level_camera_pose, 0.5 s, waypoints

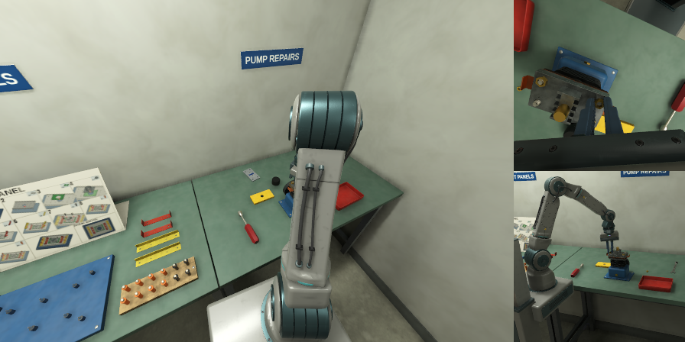R 183 549 534, 1 100 -1, -61 0 -79, 12. Base. Head -20 41. Camera 727, 0 66 76, 100 0 0
R546637384501600499439500421012 B500500500 E500500

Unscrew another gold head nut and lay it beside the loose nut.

R549624387501600499419500441000
